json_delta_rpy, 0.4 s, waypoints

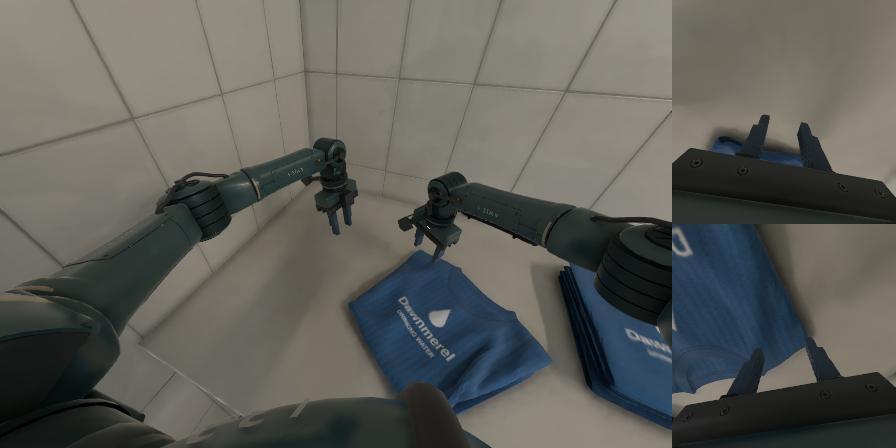R 616 -69 868, 14 -3 -99, 69 72 7, 56. L 600 167 907, -3 -17 -99, 91 -42 5, 40. Base. Head 18 40. Camera 110 26 1340, 73 24 -64, 31 -95 0

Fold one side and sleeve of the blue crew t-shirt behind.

{"right": {"position": {"x": 30.7, "y": -28.3, "z": -17.9}, "rotation": {"roll": -5.7, "pitch": -0.4, "yaw": 23.0}}, "base": {"forward": -0.1, "left": -0.3, "turn_left": 0.0}, "head": {"pan": -0.1, "tilt": 0.0}}
